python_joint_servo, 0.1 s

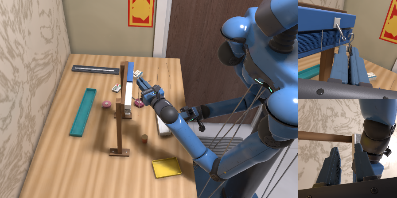R joints 0 -49 126 139 -45 -71, 314 -114 164, 81 46 36, -49 20 85, 26. L joints -42 12 116 36 -39 152, 465 -240 295, 44 -89 8, -90 -44 0, 8. Torso joints 591. Camera 603 723 1138, -13 -70 -70, -99 14 5
right.servo_j([0.006, -0.853, 2.206, 2.425, -0.779, -1.244])
right.gripper.move(0.026)
left.servo_j([-0.728, 0.213, 2.027, 0.635, -0.683, 2.653])
left.gripper.move(0.008)
torso.move(0.591)

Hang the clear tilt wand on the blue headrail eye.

left.servo_j([-0.723, 0.215, 2.020, 0.645, -0.681, 2.644])
left.gripper.move(0.005)
